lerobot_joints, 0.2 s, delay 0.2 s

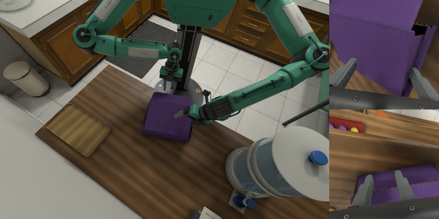R joints 68 32 -99 128 44 -89 102, 422 -80 115, 31 0 -95, 4 100 1, 40. L joints 76 30 -99 89 100 -48 48, 599 19 121, -2 -55 -84, 4 84 -55, 98. Torso joints 767. Base. Camera 910 -56 806, -46 -4 -89, -14 99 3
{"right_j1.pos": 67.6, "right_j2.pos": 32.1, "right_j3.pos": -99.1, "right_j4.pos": 127.8, "right_j5.pos": 44.3, "right_j6.pos": -88.6, "right_j7.pos": 101.8, "right_grip.pos": 36, "left_j1.pos": 76.2, "left_j2.pos": 30.3, "left_j3.pos": -98.5, "left_j4.pos": 89.2, "left_j5.pos": 100.2, "left_j6.pos": -47.6, "left_j7.pos": 47.7, "left_grip.pos": 89, "t1.pos": 767.0, "forward.pos": 0.0, "left.pos": 0.0, "turn_left.pos": 0.0}

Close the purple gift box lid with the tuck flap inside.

{"right_j1.pos": 68.0, "right_j2.pos": 32.4, "right_j3.pos": -98.1, "right_j4.pos": 123.4, "right_j5.pos": 45.5, "right_j6.pos": -85.9, "right_j7.pos": 97.8, "right_grip.pos": 36, "left_j1.pos": 75.2, "left_j2.pos": 30.4, "left_j3.pos": -98.3, "left_j4.pos": 88.6, "left_j5.pos": 100.6, "left_j6.pos": -46.9, "left_j7.pos": 46.4, "left_grip.pos": 91, "t1.pos": 766.4, "forward.pos": 0.0, "left.pos": -0.1, "turn_left.pos": 0.0}
